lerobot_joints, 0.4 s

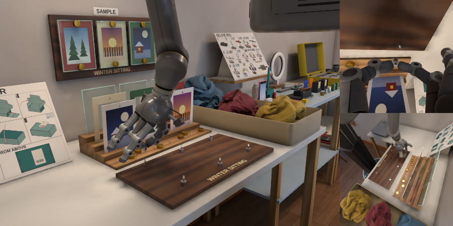R joints -5 64 -9 123 -12 -35 -45, 521 -12 78, 36 6 -93, 20 97 14, 7, tips 0 -18 158, 30 103 172, 0 13 160, -30 103 172. Torso joints 985. Camera 16 666 401, 50 -83 -25, -86 -51 -3
{"j1.pos": -5.3, "j2.pos": 63.8, "j3.pos": -8.9, "j4.pos": 122.9, "j5.pos": -12.0, "j6.pos": -34.6, "j7.pos": -45.3, "grip.pos": 5, "thumb_x.pos": 0.0, "thumb_y.pos": -17.9, "thumb_z.pos": 157.7, "index_x.pos": 30.3, "index_y.pos": 102.9, "index_z.pos": 172.2, "middle_x.pos": 0.0, "middle_y.pos": 12.8, "middle_z.pos": 159.8, "ring_x.pos": -30.3, "ring_y.pos": 103.4, "ring_z.pos": 172.2, "t1.pos": 985.2}

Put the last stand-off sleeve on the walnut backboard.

{"j1.pos": -8.1, "j2.pos": 63.7, "j3.pos": -8.9, "j4.pos": 124.9, "j5.pos": -8.2, "j6.pos": -36.3, "j7.pos": -45.3, "grip.pos": 0, "thumb_x.pos": 0.0, "thumb_y.pos": -15.4, "thumb_z.pos": 156.6, "index_x.pos": 30.3, "index_y.pos": 103.0, "index_z.pos": 172.1, "middle_x.pos": 0.0, "middle_y.pos": 8.9, "middle_z.pos": 157.9, "ring_x.pos": -30.3, "ring_y.pos": 104.1, "ring_z.pos": 171.5, "t1.pos": 985.2}
